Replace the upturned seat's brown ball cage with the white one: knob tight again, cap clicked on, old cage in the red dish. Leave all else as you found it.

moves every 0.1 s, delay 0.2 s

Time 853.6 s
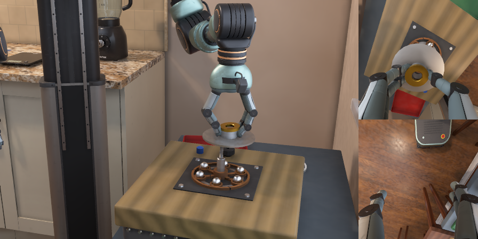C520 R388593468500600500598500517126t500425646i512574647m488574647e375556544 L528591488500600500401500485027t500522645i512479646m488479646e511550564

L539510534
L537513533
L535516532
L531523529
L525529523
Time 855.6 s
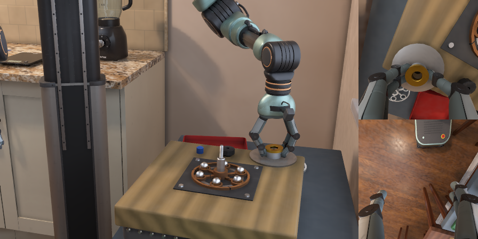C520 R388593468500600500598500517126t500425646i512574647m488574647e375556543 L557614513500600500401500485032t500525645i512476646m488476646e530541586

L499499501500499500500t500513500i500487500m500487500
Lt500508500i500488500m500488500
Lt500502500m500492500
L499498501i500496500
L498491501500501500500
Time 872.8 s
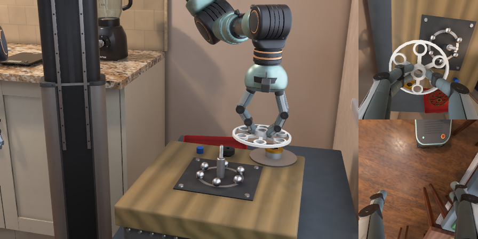C520 R388593468500600500598500517126t500425646i512574647m488574647e375556544 L543592491500600500403500523022t500523645i512484646m488483646e524543568

L462498488500502500500
L473501492
L485506497
L495507500
L499504501
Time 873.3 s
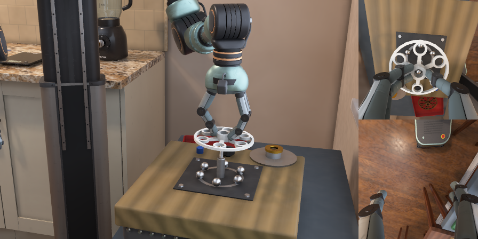C520 R388593468500600500598500517126t500425646i512574647m488574647e375556544 L523591484500600500404500526022t500523645i512484646m488483646e508550561

hold
hold
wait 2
L500499501
L500500501500499500500
L500502501
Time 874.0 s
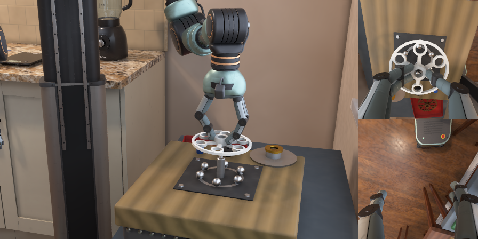C520 R388593468500600500598500517126t500425646i512574647m488574647e375556544 L523593484500600500404500526022t500523645i512484646m488483646e506551561

L499504501
L499505501
L499505501
L499505501
L499505501
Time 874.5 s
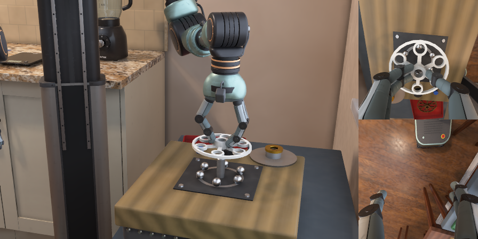C520 R388593468500600500598500517126t500425646i512574647m488574647e375556543 L523595484500600500403500525022t500523645i512484646m488483646e506551561

L500504501
L500504501
L499504501
L499504501
L499504501
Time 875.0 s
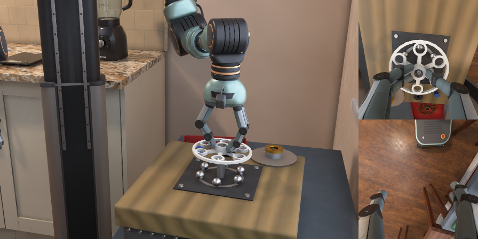C520 R388593468500600500598500517126t500425646i512574647m488574647e375556543 L523599484500600500403500525022t500523645i512484646m488483646e505551561

L499505501
L499505501
L499504501
L499504501
L499504501
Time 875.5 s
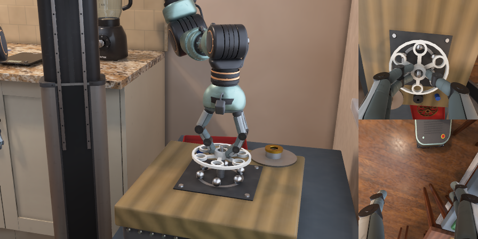C520 R388593468500600500598500517126t500425646i512574647m488574647e375556544 L523602484500600500403500525022t500523645i512484646m488483646e505551561

L499505501
L499504501
L500504501
L500504501
L500505501
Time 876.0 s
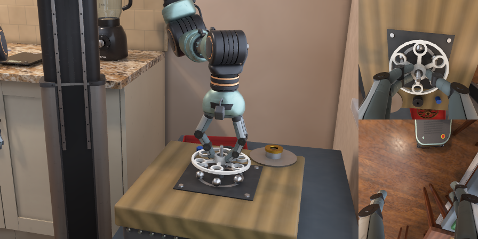C520 R388593468500600500598500517126t500425646i512574647m488574647e375556544 L523604484500600500403500525022t500523645i512484646m488483646e504552561

L499505501
L499504501
L499504501
L500505501
L499505501
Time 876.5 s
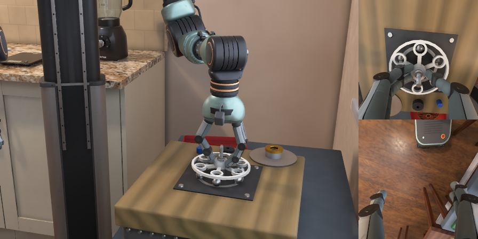C520 R388593468500600500598500517126t500425646i512574647m488574647e375556544 L523607484500600500403500525022t500523645i512484646m488483646e503552562

L499504501
L499504501
L500504501
L499504501
L499504500
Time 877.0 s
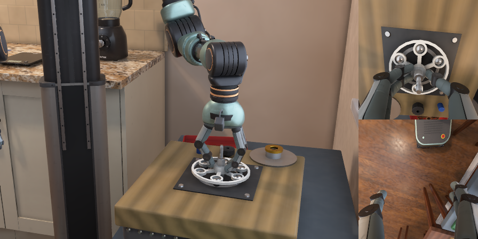C520 R388593468500600500598500517126t500425646i512574647m488574647e375556543 L523610484500600500403500525022t500523645i512484646m488483646e503552561

L499505501
L500505501
L499505501
L499504501
L499499501
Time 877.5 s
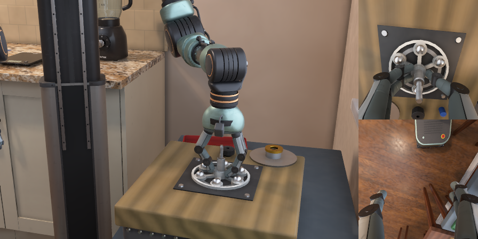C520 R388593468500600500598500517126t500425646i512574647m488574647e375556543 L523613484500600500403500525022t500523645i512484646m488483646e502552561

hold
L500499501
hold
hold
hold
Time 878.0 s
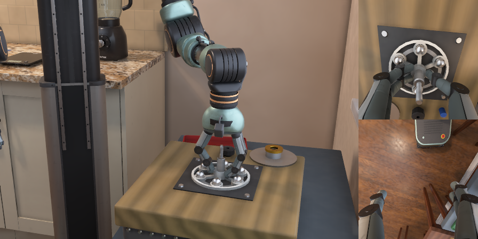C520 R388593468500600500598500517126t500425646i512574647m488574647e375556543 L523613484500600500403500525022t500523645i512484646m488483646e502552561

Lt500490497i500507498m500508498
Lt500497499i500502499m500502499
Lt500501500i500499500m500499500
L499498501t500502500i500498500m500498500
L499491501t500503500i500497500m500497500
L499481501t500504500i500495500m500495500
L500469501t500512500i500484500m500484500
L500461501t500509500
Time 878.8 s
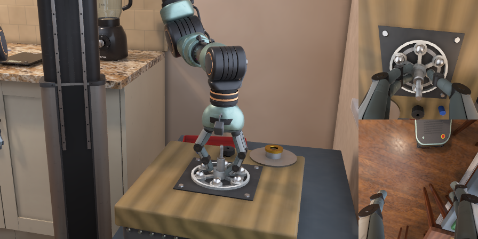C520 R388593468500600500598500517126t500425646i512574647m488574647e375556543 L523611484500600500403500525029t500527645i512481646m488481646e503552561

L500459501t500505500
L501465502t500501500i500495500
L508477508
L516488515500499500500
L525498524500498500500
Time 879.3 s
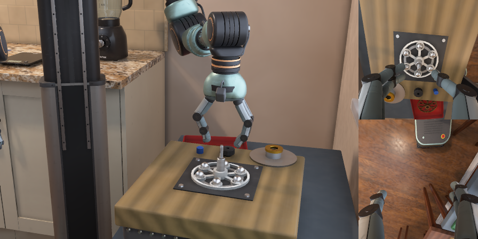C520 R388593468500600500598500517126t500425646i512574647m488574647e375556543 L524594484500600500403500526053t500536645i512466646m488466646e506551561

L533504530500498500500
L539509534500498500500
L538511533500498500500
L537512533500498500500
L535513532500498500500
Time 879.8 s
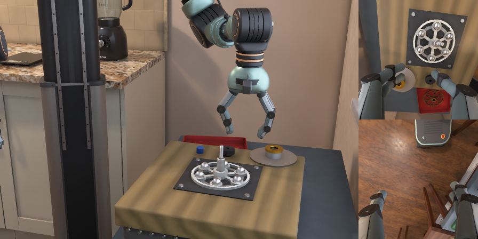C520 R388593468500600500598500517126t500425646i512574647m488574647e375556543 L539595498500600500403500523053t500536645i512465646m488465646e520547574

L530511528500498500500
L524508522500498500500
L516505515
L509503510
L504501505
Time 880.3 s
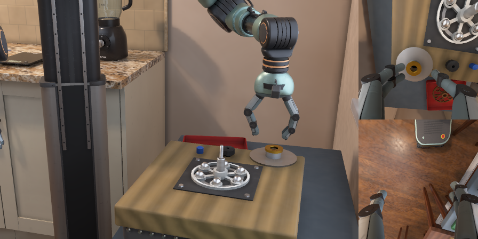C520 R388593468500600500598500517126t500425646i512574647m488574647e375556543 L555601511500600500402500519053t500536645i512465646m488465646e534538588

hold
hold
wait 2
L499507501
L499516501
L498524501
